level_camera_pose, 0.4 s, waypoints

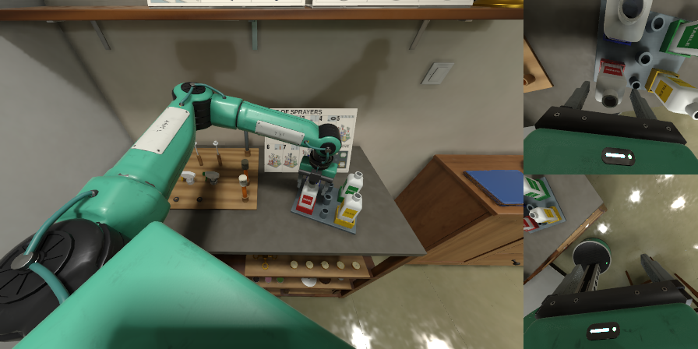R 513 194 88, 0 100 0, 87 0 -49, 110. L 180 492 409, 0 100 1, 92 1 -39, 77. Base. Head 29 46. Camera 1487, 0 72 70, 100 0 0
R628549272500600500587500451110 L545623352500600501592501461077 B500500500 E500500

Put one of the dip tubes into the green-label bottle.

L538607357499600501593501463064
